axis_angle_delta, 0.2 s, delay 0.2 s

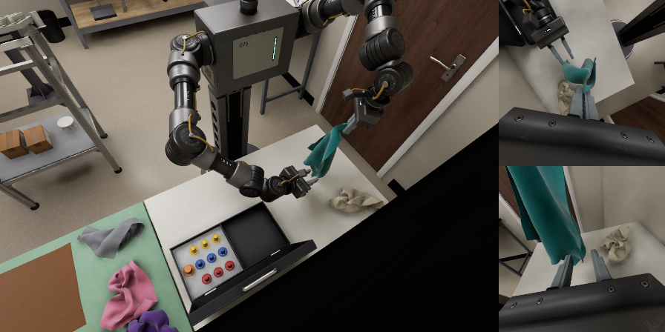R 596 -16 1009, -4 93 -37, 100 4 -1, 34. L 585 73 1221, -14 -16 -98, -76 64 0, 2. Base. Camera 896 -499 1835, -46 30 -84, 49 87 5

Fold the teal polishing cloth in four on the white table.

right position: 0.0 1.7 -0.2; rotation: -0.45 -0.89 -0.05 0.4; gripper: 3.1
left position: 0.0 0.0 0.0; rotation: -0.19 0.09 -0.98 0.1; gripper: 0.0
base: 0.0 0.0 0.0
